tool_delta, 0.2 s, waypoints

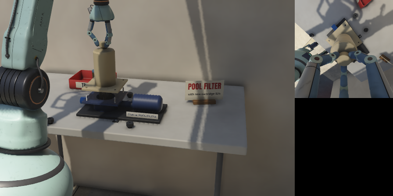R -177 337 1411, -1 100 0, 99 1 12, 28, tips 0 -21 146, 19 11 146, -20 12 146. Base. Camera 1389, 0 38 93, 100 1 0

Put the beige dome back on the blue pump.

R499499511500500500485t500523488i473484483m528482482 B500500500
